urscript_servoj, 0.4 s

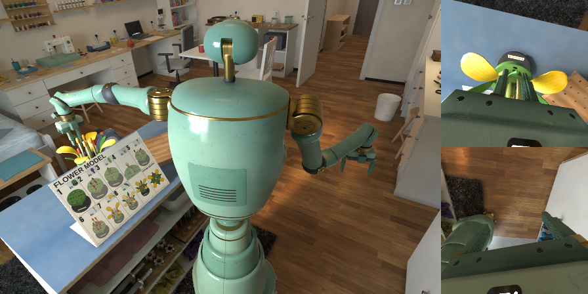R joints 25 10 49 87 40 -134 -2, 349 -558 43, 0 -1 -100, -1 -100 1, 110. L joints 87 61 112 36 -75 -96 1, 156 787 203, -6 -3 -100, 93 -37 -4, 27. Torso joints 379. Base. Camera -722 -191 876, 79 22 -57, 23 -97 -5
servoj([0.4332, 0.1785, 0.8555, 1.5139, 0.7016, -2.3452, -0.0333]) # right
rq_move(0) # right
servoj([1.5175, 1.0664, 1.9580, 0.6308, -1.3021, -1.6738, 0.0143]) # left
rq_move(192) # left
set_torso([0.379])
set_base([0.000, 0.000, 0.0000])

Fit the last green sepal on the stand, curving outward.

servoj([1.4812, 1.0660, 1.9830, 0.6150, -1.3018, -1.6600, 0.0225]) # left
rq_move(255) # left
set_base([0.000, 0.000, -0.0001])
